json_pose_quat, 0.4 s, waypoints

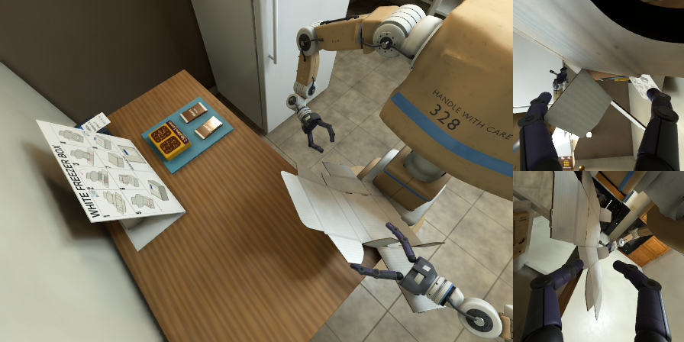R 177 -303 802, 31 95 -2, -53 19 83, 45, tips 0 -31 146, 0 30 146. L 396 27 881, 0 -93 -37, 100 -2 5, 126, tips 0 81 142, 0 -80 142. Base. Camera 667 -76 1574, -25 -38 -89, -73 67 -8
{"right": {"position": [0.177, -0.303, 0.802], "rotation": [0.308, -0.100, 0.707, 0.629], "gripper": 0.045, "thumb": [0.000, -0.031, 0.146], "index": [0.000, 0.030, 0.146]}, "left": {"position": [0.396, 0.027, 0.881], "rotation": [0.406, 0.601, 0.571, -0.385], "gripper": 0.126, "thumb": [0.000, 0.081, 0.142], "index": [0.000, -0.080, 0.142]}, "base": [0.000, 0.000, 0.000]}

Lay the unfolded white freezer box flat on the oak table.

{"right": {"position": [0.104, -0.281, 0.728], "rotation": [0.337, 0.070, 0.718, 0.605], "index": [0.000, 0.031, 0.146]}, "left": {"position": [0.395, 0.027, 0.881], "rotation": [0.406, 0.600, 0.571, -0.385], "index": [0.000, -0.081, 0.143]}}
